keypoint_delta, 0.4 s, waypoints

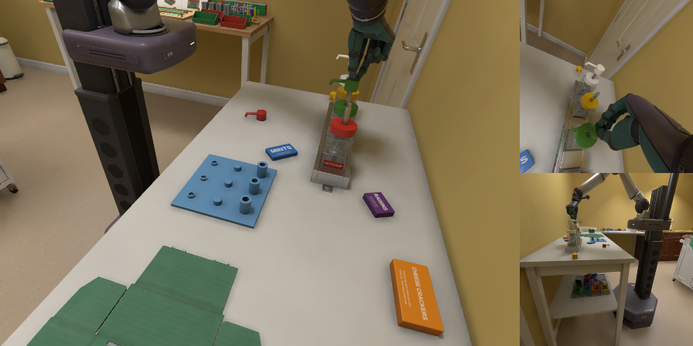R 231 211 639, 1 100 0, 65 -1 76, 2, tips 15 38 124, 23 55 125, 6 56 124, -10 40 66, -21 39 60. Base. Camera 1289, 4 63 78, 100 -7 0

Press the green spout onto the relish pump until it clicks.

R497521499492499494501499505t500497501i501504501m501502502r500500500l500500500 B500500500
